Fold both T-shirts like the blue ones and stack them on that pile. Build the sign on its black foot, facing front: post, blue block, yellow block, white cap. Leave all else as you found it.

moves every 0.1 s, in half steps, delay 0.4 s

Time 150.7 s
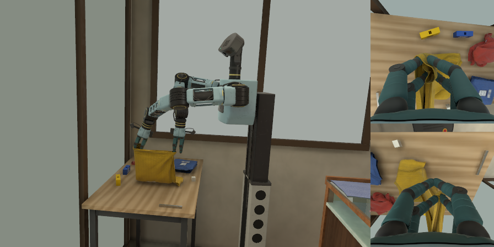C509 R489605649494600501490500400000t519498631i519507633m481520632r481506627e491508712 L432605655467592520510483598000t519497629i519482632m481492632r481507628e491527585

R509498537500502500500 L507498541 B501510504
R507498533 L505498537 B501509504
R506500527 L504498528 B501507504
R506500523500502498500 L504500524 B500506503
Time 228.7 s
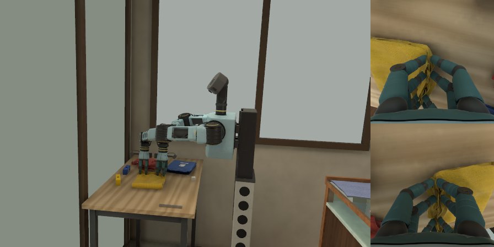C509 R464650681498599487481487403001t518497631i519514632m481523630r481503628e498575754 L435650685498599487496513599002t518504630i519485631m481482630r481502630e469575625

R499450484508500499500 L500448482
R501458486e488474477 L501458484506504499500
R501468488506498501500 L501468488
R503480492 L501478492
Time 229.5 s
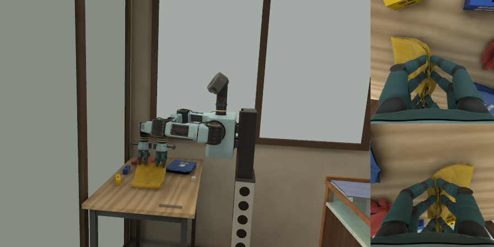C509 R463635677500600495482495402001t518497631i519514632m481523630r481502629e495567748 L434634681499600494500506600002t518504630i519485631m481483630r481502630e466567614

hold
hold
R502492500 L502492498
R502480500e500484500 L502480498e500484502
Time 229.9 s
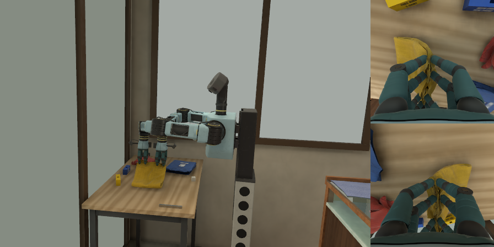C509 R463634676499600495482495402001t518497631i519514632m481523630r481502629e495567748 L434633680499600494500506600002t518504630i519485631m481483630r481502630e466567614

R502464500e500466500 L502464500e500466502
R502448498e498448498 L502446500e500448504
R504434498e500436498 L504434500e500436502
R502422498e500430498 L502422498e500430502
R502420498e500430500 L502422498e500430502
R502424500e500432500 L502424498e500432502
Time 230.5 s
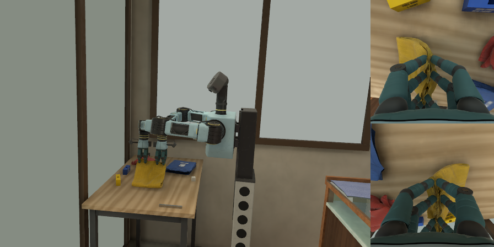C509 R463630676499600495482495402001t518497631i519514632m481522630r481502629e495563748 L434630680499600494500506600002t518504630i519485631m481483630r481502630e466562614

R502432500e500436500 L502430498e500436502
R502434500e500436498 L502434498e500438502
R502438498e500440498 L502438498e500442502
R502442498e498444498 L502442498e500446504
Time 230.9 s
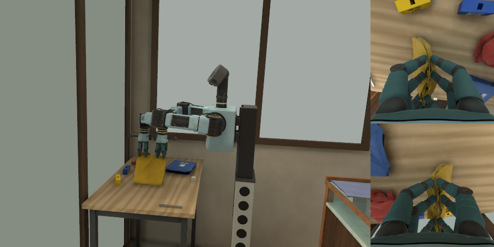C509 R463619676499600495482495402001t518497631i519514632m481522630r481502629e495552748 L434619680499600494500506600002t518504630i519485631m481483630r481502630e466551614

R502442498e498444498 L502442500e500444504
R502440498e498442498 L502440500e500442504
R502444500e498440498 L502444500e500442504
R502452500e498448500 L502452498e502448502
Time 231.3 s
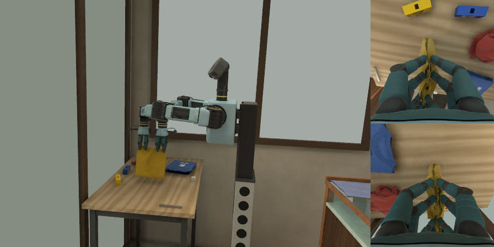C509 R463609676499600495482495402001t518497631i519514632m481522630r481502629e495542748 L434609680499600494500506600002t518504630i519485631m481483630r481502630e466542614

R502468500e498464498 L504468498e499468506
Le500484504
hold
hold
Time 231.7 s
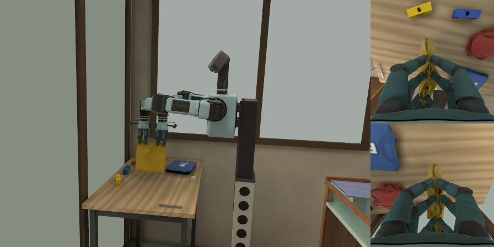C509 R463600676499600495482495402001t518497631i519514632m481523630r481502629e495533748 L434600680499600494500506600002t518504630i519485631m481483630r481502630e466533614

hold
R504498498
hold
L502498498 B499499499
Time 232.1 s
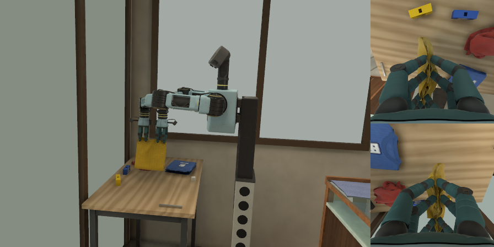C509 R463598676499600495482495402001t518497631i519514632m481522630r481502629e495531748 L434598680499600494500506600002t518504630i519485631m481483630r481502630e466531614

B495491491
B488479476
B481467464
B478463460
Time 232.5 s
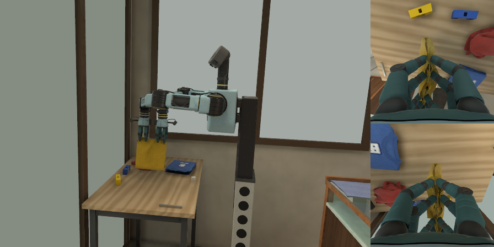C509 R463598676499600495482495402001t518497631i519514632m481522630r481502629e495531748 L434597680499600494500506600002t518504630i519485631m481483630r481502630e466531614

B481469466
B489482480
hold
hold
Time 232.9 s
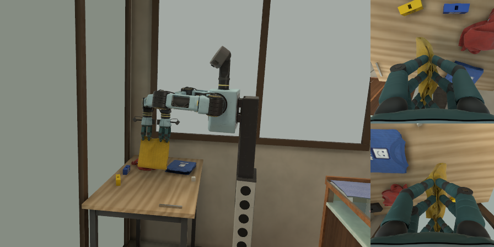C509 R472598691499600496475496403001t518497631i519514632m481522630r481502629e513531764 L443598697499600495508505600002t519504630i519485631m481483630r481502630e471531633

hold
hold
hold
hold
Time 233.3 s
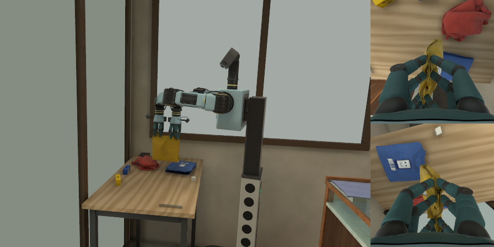C509 R481597703498600495470495405001t518497631i519514632m481522630r481502629e519531768 L453597711498600494513506599002t519504630i519485631m481483630r481502630e474531639

hold
hold
R495500492500500498500
hold
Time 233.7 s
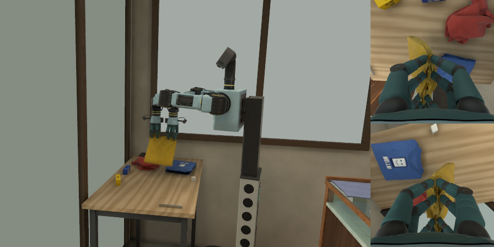C509 R479598702499600495470495405001t518497631i519514632m481522630r481502629e520531769 L451597709498600495513506599002t519504630i519485631m481483630r481502630e474531639

R504498500
hold
hold
hold
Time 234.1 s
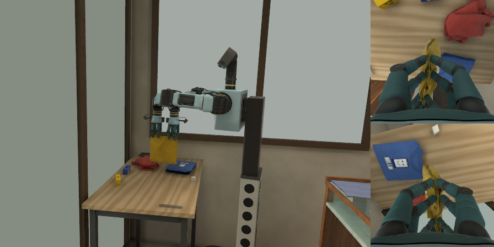C509 R479598701499600495470495405001t518497631i519514632m481522630r481502629e520531769 L451598709498600495513505599002t519504630i519485631m481483630r481502630e474531639

hold
hold
hold
hold
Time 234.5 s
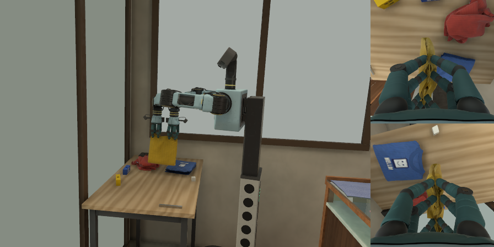C509 R480598702499600495470495405001t518497631i519514632m481522630r481502629e520531769 L451597709498600495513506599002t519504630i519485631m481483630r481502630e474531639

hold
hold
hold
hold
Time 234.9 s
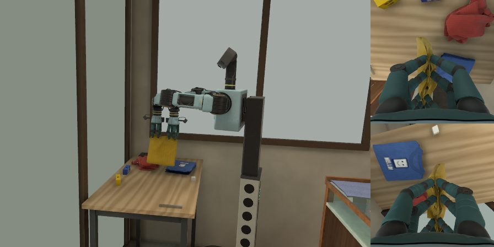C509 R479598702499600495470495405001t518497631i519514632m481522630r481502629e520531769 L451597709498600495513506599002t519504630i519485631m481483630r481502630e474531639

hold
hold
hold
hold
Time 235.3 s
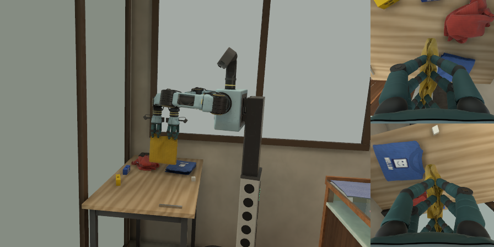C509 R479598702499600495470495405001t518497631i519514632m481522630r481502629e520531769 L451597709498600495513506599002t519504630i519485631m481483630r481502630e474531639

hold
hold
hold
hold
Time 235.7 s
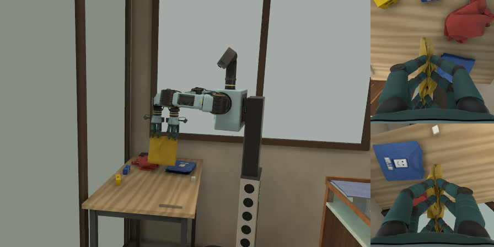C509 R479598702499600495470495405001t518497631i519514632m481522630r481502629e520531769 L451597709498600495513506599002t519504630i519485631m481483630r481502630e474531639

hold
hold
hold
hold
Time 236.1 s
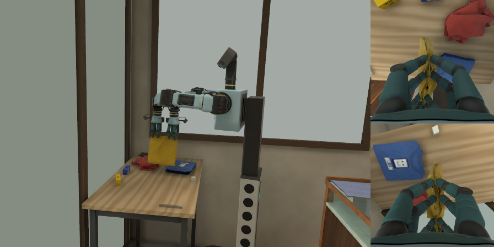C509 R479598702499600495470495405001t518497631i519514632m481522630r481502629e520531769 L451597709498600495513506599002t519504630i519485631m481483630r481502630e474531639

hold
hold
hold
hold
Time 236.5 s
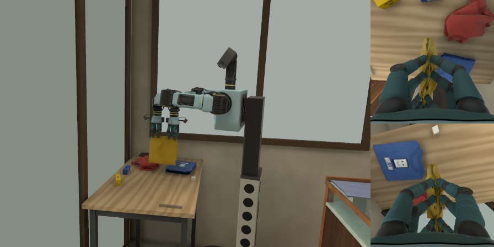C509 R479598702499600495470495405001t518497631i519514632m481522630r481502629e520531769 L451597709498600495513506599002t519504630i519485631m481483630r481502630e474531639

hold
hold
hold
hold
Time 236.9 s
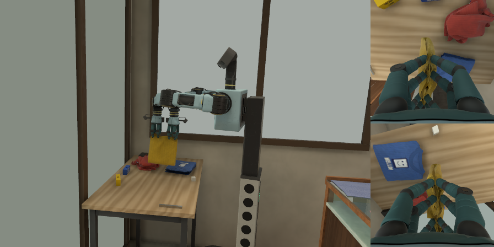C509 R479598702499600495470495405001t518497631i519514632m481522630r481502629e520531769 L451597709498600495513506599002t519504630i519485631m481483630r481502630e474531639

hold
hold
hold
hold
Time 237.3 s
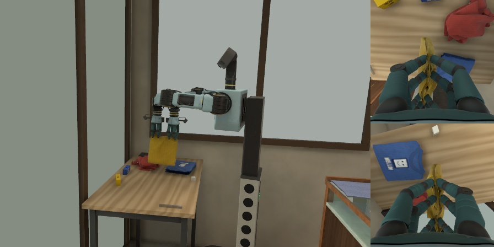C509 R479598702499600495470495405001t518497631i519514632m481522630r481502629e520531769 L451597709498600495513506599002t519504630i519485631m481483630r481502630e474531639

hold
hold
hold
hold
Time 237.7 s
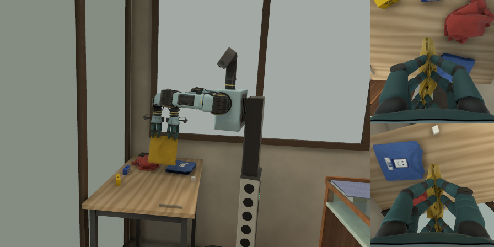C509 R479598702499600495470495405001t518497631i519514632m481522630r481502629e520531769 L451597709498600495513506599002t519504630i519485631m481483630r481502630e474531639

hold
hold
hold
hold
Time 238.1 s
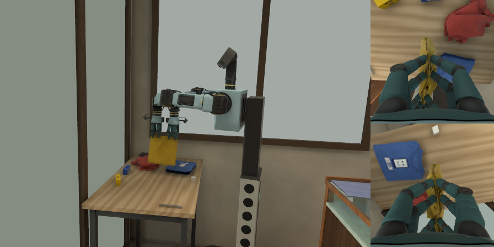C509 R479598702499600495470495405001t518497631i519514632m481522630r481502629e520531769 L451597709498600495513506599002t519504630i519485631m481483630r481502630e474531639

hold
hold
hold
hold
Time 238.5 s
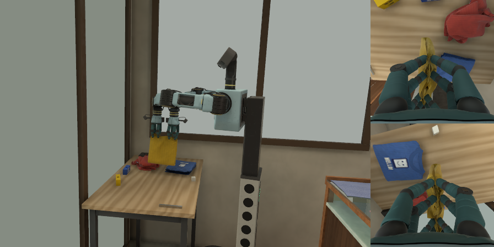C509 R479598702499600495470495405001t518497631i519514632m481522630r481502629e520531769 L451597709498600495513506599002t519504630i519485631m481483630r481502630e474531639

hold
hold
R510498505504500500500 L512498505504500500500
R519500512508500499500 L521498512508502499500
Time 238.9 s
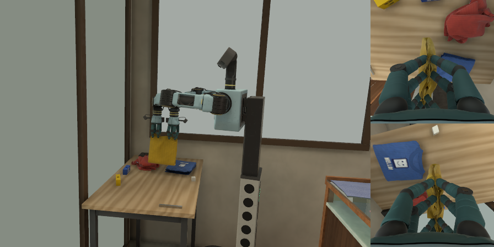C509 R479598702499600495470495405001t518497631i519514632m481522630r481502629e520531769 L451597709498600495513506599002t519504630i519485631m481483630r481502630e474531639

R532500523512498497500 L532500523512504497500
R543500532516498495500 L541500532516504495500
R549500538521498494500 L547502538520504496500
R551500542523498494500 L551502540523504494500
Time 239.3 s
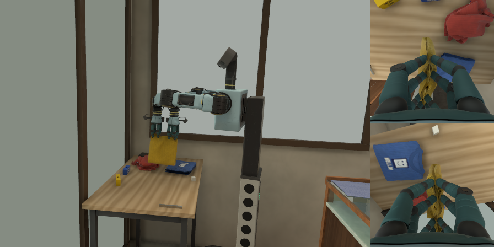C509 R480598702499600496470496405001t518497631i519514632m481522630r481502629e520531769 L452597710498600495513505599002t519504630i519485631m481483630r481502630e474531639

R548502544523498494500 L551502542523504494500
R548504544523496494500 L548502544523504494500
R548504544523496494500 L548504544523506494500
R546504546523496494500 L548504546525506494500
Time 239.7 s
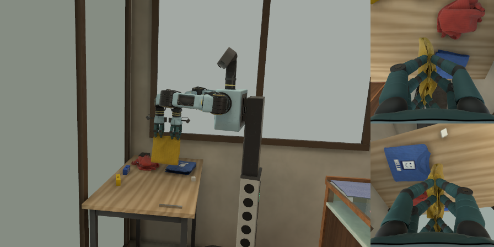C509 R486598707501600504471505404001t518497631i519514632m481522630r481502629e521529771 L458598715500600504515496599002t519504630i519486631m481483630r481502630e474532638

R546504548523498494500e511486511 L546504546525506494500
R544504548523498494500 L544504548524504496500
R544504548523498494500 L542506550522504496500
R542504550523498494500 L540506550522504496500
